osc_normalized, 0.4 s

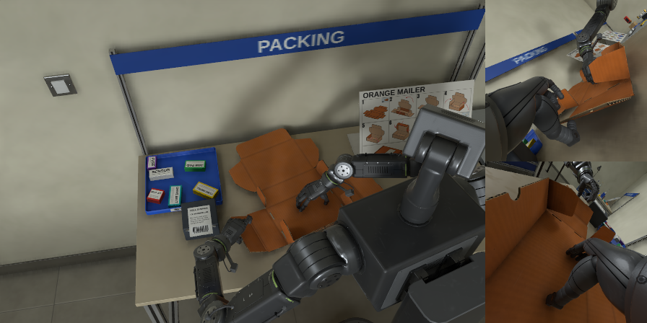R 459 -36 13, 2 2 -100, 16 99 2, 81, tips 13 -7 102, 18 87 105, 3 90 105, -10 90 102, -23 88 86. L 446 226 52, 33 -56 -76, -38 66 -65, 29, tips 13 -11 90, 13 -67 91, 5 -36 62, -8 -34 55, -18 -33 50. Base. Camera -295 492 1327, 61 -22 -76, -40 -92 -5

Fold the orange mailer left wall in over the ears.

[0.000, 0.000, 0.000, 0.000, 0.000, 0.000, -1.00, 0.000, 0.000, 0.000, 0.000, 0.000, 0.000, 0.000, 0.000, 0.000, 0.000, 0.000, 0.000, 0.000, 0.000, 0.000, 0.014, -0.189, 0.271, -0.038, -0.027, -0.144, 0.30, 0.000, 0.000, 0.000, 0.000, 0.000, 0.000, 0.000, 0.000, 0.000, 0.000, 0.000, 0.000, 0.000, 0.000, 0.000, 0.000, 0.000, 0.000]
